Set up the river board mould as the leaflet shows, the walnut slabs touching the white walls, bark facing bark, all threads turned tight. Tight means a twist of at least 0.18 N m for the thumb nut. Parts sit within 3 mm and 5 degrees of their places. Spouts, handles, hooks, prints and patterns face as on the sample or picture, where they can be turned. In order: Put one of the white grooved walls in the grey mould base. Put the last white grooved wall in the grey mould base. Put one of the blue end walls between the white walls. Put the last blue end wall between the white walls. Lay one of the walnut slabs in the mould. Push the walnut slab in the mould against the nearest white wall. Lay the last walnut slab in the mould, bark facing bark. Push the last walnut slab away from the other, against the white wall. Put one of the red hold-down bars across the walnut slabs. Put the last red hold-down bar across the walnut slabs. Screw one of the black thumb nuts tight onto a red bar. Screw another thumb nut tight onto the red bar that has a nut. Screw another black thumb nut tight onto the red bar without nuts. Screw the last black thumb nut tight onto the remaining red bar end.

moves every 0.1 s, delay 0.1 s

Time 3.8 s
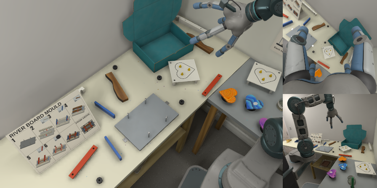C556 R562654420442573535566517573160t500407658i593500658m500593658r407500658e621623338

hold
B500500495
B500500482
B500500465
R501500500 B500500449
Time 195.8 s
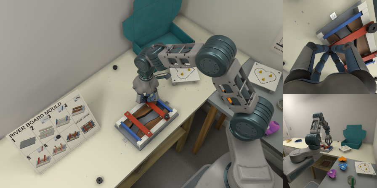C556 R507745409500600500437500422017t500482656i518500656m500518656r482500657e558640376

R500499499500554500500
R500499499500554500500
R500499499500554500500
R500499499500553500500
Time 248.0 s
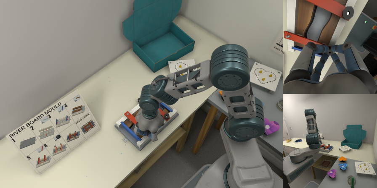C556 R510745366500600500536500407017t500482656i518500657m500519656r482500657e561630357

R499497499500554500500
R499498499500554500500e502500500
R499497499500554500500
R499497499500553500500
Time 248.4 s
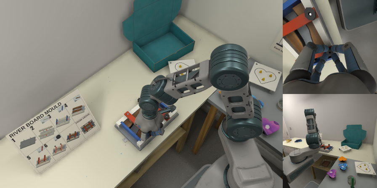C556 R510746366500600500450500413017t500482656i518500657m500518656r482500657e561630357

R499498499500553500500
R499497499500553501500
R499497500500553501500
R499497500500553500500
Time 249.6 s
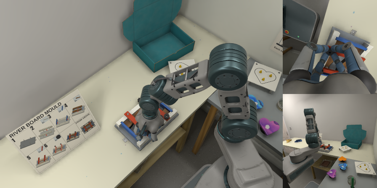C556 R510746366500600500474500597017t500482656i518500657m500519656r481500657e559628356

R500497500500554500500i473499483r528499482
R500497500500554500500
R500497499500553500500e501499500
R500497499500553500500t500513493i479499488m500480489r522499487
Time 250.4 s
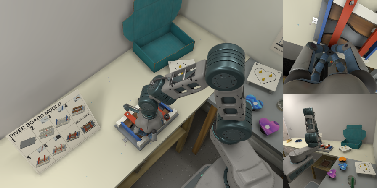C556 R510745366500600500596500528020t500481656i519500657m500520657r480500658e557627355

Rt500489500i511500499m500510499r489500499
Rt500491501i509500500m500509500r491500500
Rm500506500
Rm500502501
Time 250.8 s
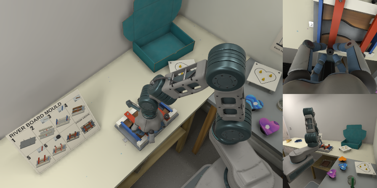C556 R510745366500600500599500517035t500473657i526500657m500527657r473500657e558626354

R501501500
hold
hold
hold
R500500500500478500500t500499500
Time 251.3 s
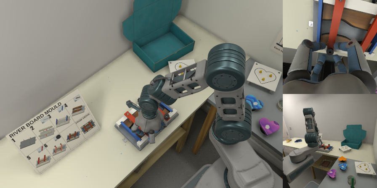C556 R510745366500600500598500517042t500470657i530500657m500531658r470500657e557627354

R500500500500456500500
R500500500500447500500
R501500500500447500500
R501500500500447500500
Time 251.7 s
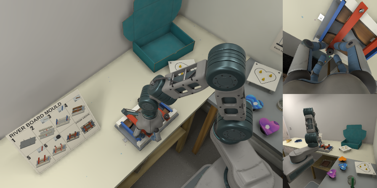C556 R510745366500600500577500563042t500469657i530500657m500531658r470500657e558627355

R500499500500447500500
R500499501500447500500
R500500500500447500500
R500500500500448500500
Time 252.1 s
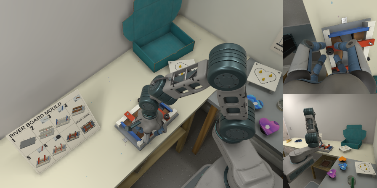C556 R510745366500600500510500600043t500469657i530500657m500531658r470500657e559627355

R500500500500447500500
R500500500500447500500e504504503
R500500500500447500500
R500499500500447500500
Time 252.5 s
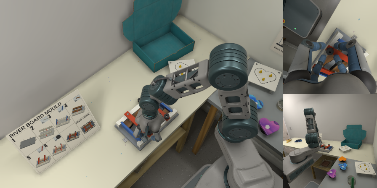C556 R510745366500600500437500577043t500469657i530500657m500531658r470500657e560628356

R500500500500447500500
R500500500500447500500
R500500500500447500500
R500500500500447500500
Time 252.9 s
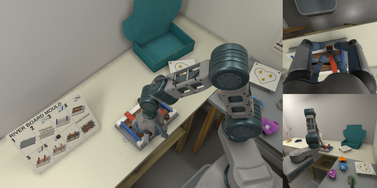C556 R510745366500600500402500520043t500469657i530500657m500531658r470500657e561629357

R500500500500447499500
R500500500500448500500
R500500500500448500500
R500499500500447500500
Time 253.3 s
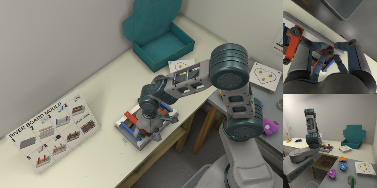C556 R510745366500600500422500437043t500469657i530500657m500531658r470500657e561629357

R500499500500447500500
R500500500500447500500
R500500500500447500500
R500500500500447500500
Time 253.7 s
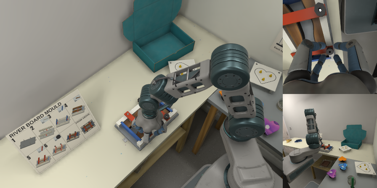C556 R510745366500600500490500401043t500469657i530500657m500531658r470500657e561630357

R500500500500447501500t500505500i495500500m500494500r506500500
R500500500500447501500t500512500i489500500m500488500r512500500
R500500500500451500500i489500500m500488500r512500500e504502500
R500500500500469500500t500502499i496500499m500495498r504500499
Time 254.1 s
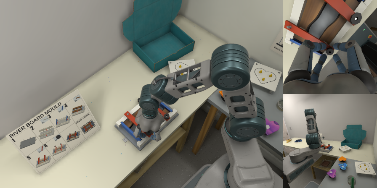C556 R510745366500600500563500422033t500474657i526500657m500526658r474500658e562630357

R501500500500488500500t500507496i487500494m500486493r513500494
Rt500514493i478500488m500477487r522500488
Rt500518490i472500483m500472483r528500483
Rt500517491i473500484
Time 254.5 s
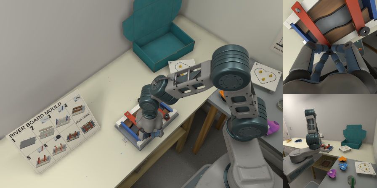C556 R510745366500600500582500443019t500481656i519500656m500518656r482500656e562631357

Rr526500484
R500498500t500516492
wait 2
R499498500500522500500
R499498500500544500500
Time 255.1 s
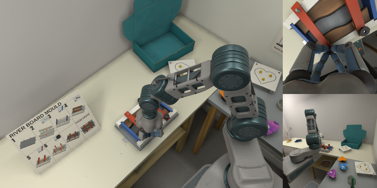C556 R510745366500600500582500443018t500481655i519500656m500518656r482500656e562631357

R500498500501552500500
R500498500501553500500
R500498500500553500500
R500498501500553500500
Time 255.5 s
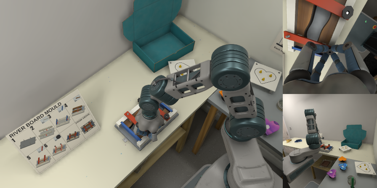C556 R510745366500600500535500406018t500481656i519500656m500518656r482500656e562630357

R500498500500553500500
R500498500500553500500
R500498500500553500500e502500500
R500498500500553500500
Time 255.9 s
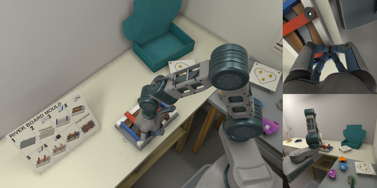C556 R510745366500600500450500413018t500481656i519500656m500518656r482500656e561629357

R500498500500553500500
R500498500500553500500
R500498500500553500500
R500498500500553500500
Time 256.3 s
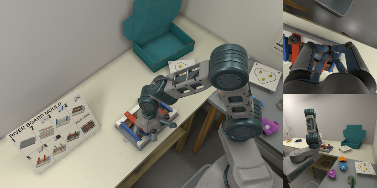C556 R510745366500600500403500474018t500481656i519500656m500518656r482500656e561629357

R500498500500553500500
R500498500500553500500
R500498500500553500500
R500498500500553500500
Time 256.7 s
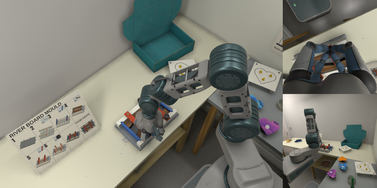C556 R510745366500600500413500550018t500481656i519500656m500518656r482500656e560628356

R500498500500553500500e501499500
R500498499500553501500
R500498500500553501500
R499498500500553500500
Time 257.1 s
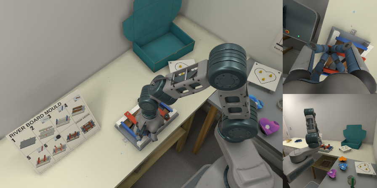C556 R510745366500600500474500597018t500481656i519500656m500518656r482500656e559628356

R499498500500553500500
R499498500500553500500
R499498500500553500500
R499498500500553500500t500512494i480501489m500480489r520501489e502499499
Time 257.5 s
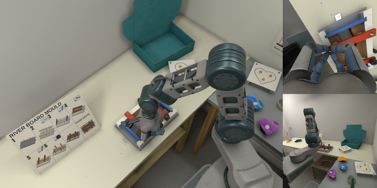C556 R510745366500600500550500587018t500481656i518500656m500518656r482500656e558627355

R499498500500553500500t500504498i493500497m500493497r507500497
R499498500500550500500t500499500i501500500m500501500r499500500
R499498500501532500500t500497500i503500500m500503500r497500500
Rt500495500i505500500m500504500r495500500
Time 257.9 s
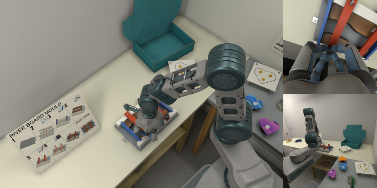C556 R510745366500600499596500528020t500480656i520500656m500520657r481500657e558627355

R500499500t500490501i509500500m500510500r490500500
R501500500500500500500t500492501m500509500
Rt500495501i506500501
R501500500500496500500
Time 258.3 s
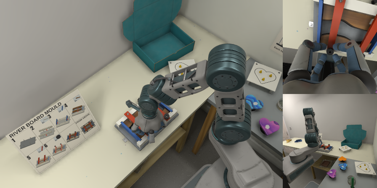C556 R510745366500600500598500517038t500471657i528500657m500528657r472500657e558627354

R500500500500478500500
R500500500500459500500
R500500500500449500500t500499500
R500500500500447500500
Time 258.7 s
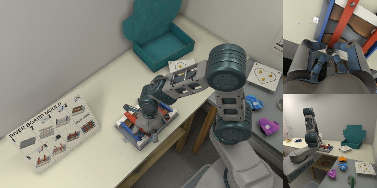C556 R510745366500600500588500547042t500470657i530500657m500531657r470500657e558627354

R501500500500447500500
R501500500500447500500
R500500500500447500500
R499500500500447500500
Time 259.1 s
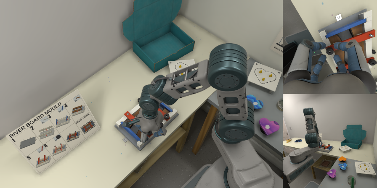C556 R510745366500600500530500596043t500469657i530500657m500531657r469500657e559627355

R500500500500447500500
R500500500500447500500
R500500500500447500500
R500500500500447500500
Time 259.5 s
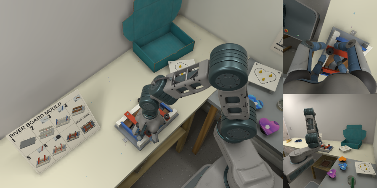C556 R510745366500600500462500593043t500469657i530500657m500531657r469500657e560628356

R500500500500447500500
R500500500500447500500
R500500500500447500500
R500500500500447500500
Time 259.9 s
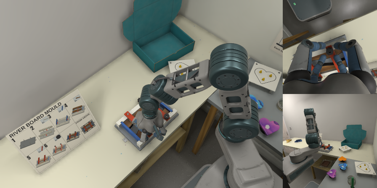C556 R510745366500600500404500529043t500469657i530500657m500531657r469500657e560628356

R501500500500447500500
R501500500500447500500e504503502
R500500500501447500500
R500500500501447500500
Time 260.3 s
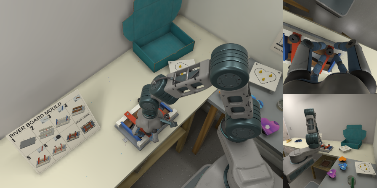C556 R510745366500600499412500453043t500469657i530500657m500531657r469500657e561629357

R499500500500447500500
R500500500500448500500
R501500500500448500500
R500500500500447500500
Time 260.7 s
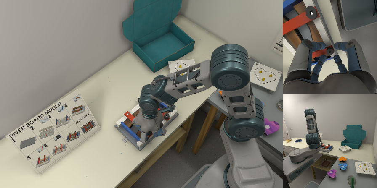C556 R510745366500600500471500404043t500469657i530500657m500531657r469500657e561630357

R500500500500447500500
R500500500500447500500t500505500i494500500m500495500r505500500
R500500500500447500500t500511500i488500500m500489500r511500500
R500500500500451500500t500511500m500489500r511500500
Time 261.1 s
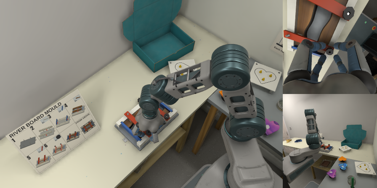C556 R511745366500600500538500407043t500469657i530500657m500531657r470500657e562630357

R500500500500469500500t500504500i495500500m500491500r506500500
R500500500500488501500t500504500r504500500
Rt500504498i494500497m500496498r505500498
Rt500511495i482500491m500485492r516500492
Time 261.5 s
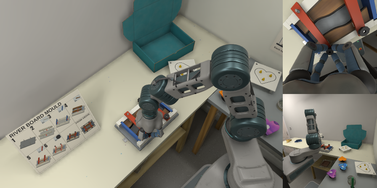C556 R510745366500600500582500443022t500479657i521500658m500520658r479500657e562630357

R500500500t500517491i472500484m500475485r526500485
Rt500518490i471500483m500473483r527500483
R500499500500512500500
R500499500500533500500
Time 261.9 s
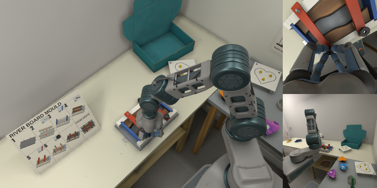C556 R510746366500600500582500443018t500481656i518500657m500518656r481500657e562630357

R500499500500548500500
R500499500500553500500e501501500
R500499500500553500500
R500499500500553500500
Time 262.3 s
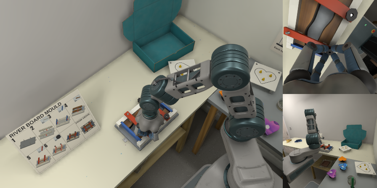C556 R510746366500600500535500406018t500482656i518500657m500518656r482500656e562630357

R500499500500553500500
R500499500500553500500
R500499500500553500500
R500499500500553500500
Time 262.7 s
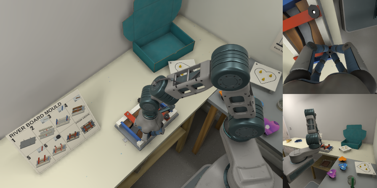C556 R510746366500600500458500409018t500482656i518500657m500518656r482500656e561630357

R500499500500553500500
R500499500499553500500
R500499500499553500500
R500499500500553500500e502501501
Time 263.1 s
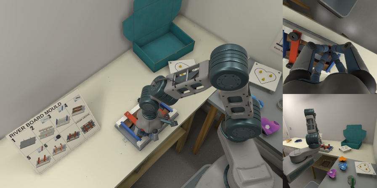C556 R510746366500600500406500465018t500482656i518500657m500518656r482500656e560629356

R500499500500553500500
R501498500500553500500
R501499500500554500500
R501499500500553500500
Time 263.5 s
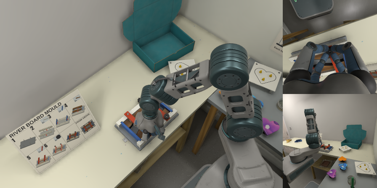C556 R510746366500600500405500532018t500482656i518500657m500518656r482500656e560629357

R501498500500553500500
R500499500500553500500
R500499500500553500500
R501498500500553500500
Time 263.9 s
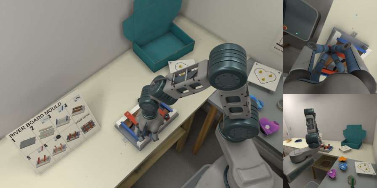C556 R510746366500600500456500590018t500482656i518500657m500518656r482500656e559628356

R501498500500553500500
R500499500500553500500
R500499500500553500500
R500498500500553500500
